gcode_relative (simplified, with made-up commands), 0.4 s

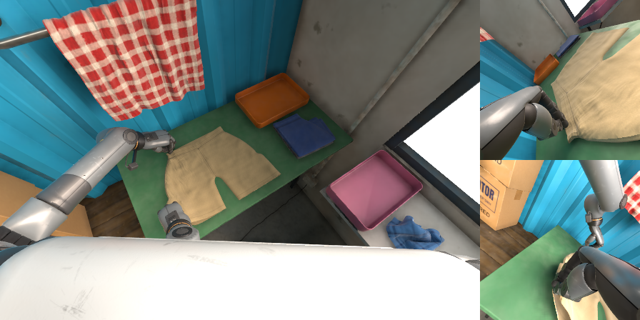R 237 215 70, 5 5 -100, 80 60 7, 0, tips 15 40 124, 23 46 123, 6 50 125, -13 48 120. L 518 299 44, 16 -2 -99, -56 82 -10, 0, tips 13 -48 121, 23 -46 123, 6 -54 127, -13 -48 120. Base. Head 2 62. Camera 115 3 741, 47 2 -88, 4 -100 0

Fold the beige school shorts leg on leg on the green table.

T1 G91 G1 X6.0 Y-8.8 Z16.0 A0.0 B0.1 C-1.4 S0.0
T2 G91 G1 X2.6 Y-5.1 Z8.6 A1.5 B-2.6 C0.4 S0.0
T2 M100 (thumb) -0.8 -4.0 -2.4
T2 M100 (index) 0.2 1.6 -1.4
T2 M100 (middle) 0.0 1.0 -1.0
